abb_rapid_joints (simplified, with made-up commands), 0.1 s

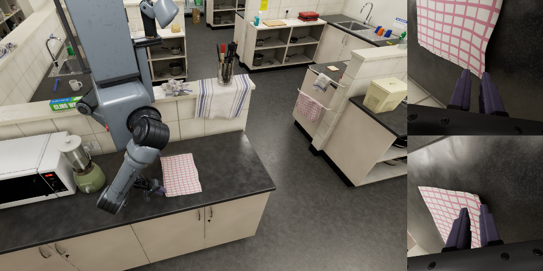R joints -41 4 -56 82 58 -11 -68, 64 -42 954, 56 -8 -83, -80 20 -56, 18. L joints -51 30 -22 101 13 -12 107, 137 259 955, 55 -13 -83, -80 19 -56, 18. Torso joints 774. Base. Camera -54 -835 2139, 33 65 -68, 89 -46 0
T_ROB_R: MoveAbsJ [-40.7,4.4,-55.9,82.3,57.6,-11.5,-68.1], v10, fine, tool0;
T_ROB_R: g_MoveTo 17.9;
T_ROB_L: MoveAbsJ [-50.9,30.0,-21.6,101.4,12.7,-12.2,106.9], v10, fine, tool0;
T_ROB_L: g_MoveTo 18.0;
Set_torso [773.9];
Set_base [0.0,0.0,0.0];

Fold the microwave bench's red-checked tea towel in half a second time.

T_ROB_R: MoveAbsJ [-43.1,6.3,-56.3,91.5,58.4,-18.6,-73.5], v400, fine, tool0;
T_ROB_L: MoveAbsJ [-53.7,33.0,-20.7,108.7,12.0,-20.8,108.4], v300, fine, tool0;
Set_base [0.0,-0.1,0.0];
